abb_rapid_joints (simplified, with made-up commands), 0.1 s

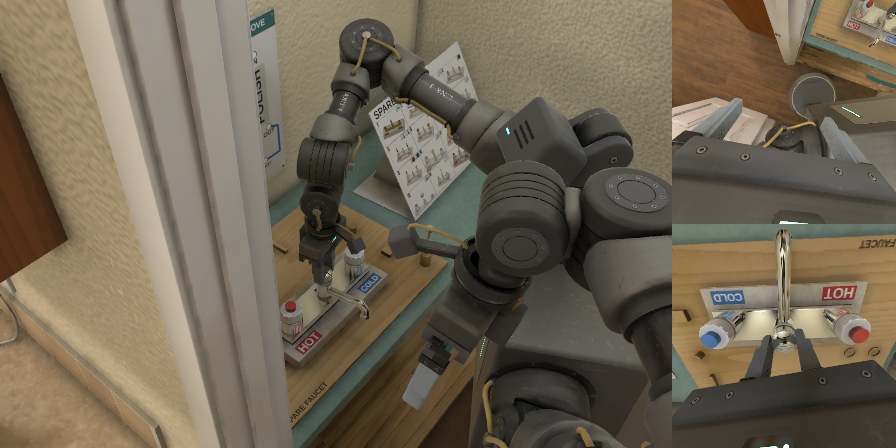R joints 109 30 -118 124 -66 3 17, 437 -212 136, 0 0 -100, 28 96 0, 31. L joints 14 143 67 130 -71 78 160, 196 244 553, 21 2 -98, -36 -93 -10, 110. Torso joints 754. Base. Camera 217 658 1129, 16 -70 -69, -98 -21 0
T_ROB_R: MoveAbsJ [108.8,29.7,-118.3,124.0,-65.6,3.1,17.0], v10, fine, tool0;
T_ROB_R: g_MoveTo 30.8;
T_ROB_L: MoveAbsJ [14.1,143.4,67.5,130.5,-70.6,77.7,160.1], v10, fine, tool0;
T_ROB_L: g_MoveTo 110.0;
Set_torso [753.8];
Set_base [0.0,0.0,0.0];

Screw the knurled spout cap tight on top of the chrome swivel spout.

T_ROB_R: MoveAbsJ [108.5,29.8,-117.8,124.2,-66.1,3.0,46.6], v20, fine, tool0;
T_ROB_R: g_MoveTo 21.0;
T_ROB_L: MoveAbsJ [14.2,143.3,67.6,130.5,-70.5,77.7,160.2], v10, fine, tool0;
